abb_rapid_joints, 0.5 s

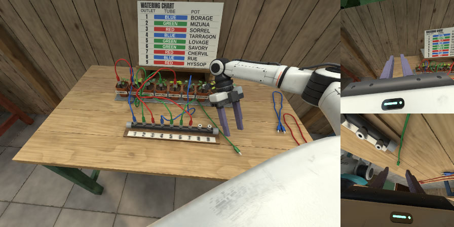R joints 65 57 -80 77 94 -115 19, 329 -409 86, -66 1 -75, 3 -100 -4, 62. L joints 95 50 -66 87 -104 51 -165, 700 217 505, 85 -39 -36, -42 -91 0, 24. Torso joints 404. Base. Head -25 49. Camera 141 -33 570, 59 -28 -76, -43 -90 0
T_ROB_R: MoveAbsJ [65.4,57.2,-80.3,76.8,94.4,-115.1,18.5], vmax, fine, tool0;
T_ROB_R: g_MoveTo 62.4;
T_ROB_L: MoveAbsJ [95.2,49.8,-65.7,86.9,-104.2,51.3,-164.6], vmax, fine, tool0;
T_ROB_L: g_MoveTo 24.2;
Set_torso [403.8];
Set_base [0.0,0.0,0.0];
Set_head [-25.2,49.1];

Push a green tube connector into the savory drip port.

T_ROB_R: MoveAbsJ [67.3,55.7,-89.5,74.8,96.6,-112.0,19.0], vmax, fine, tool0;
T_ROB_L: MoveAbsJ [95.1,49.9,-65.7,87.0,-104.1,51.2,-164.6], vmax, fine, tool0;
Set_base [0.0,-0.1,0.0];
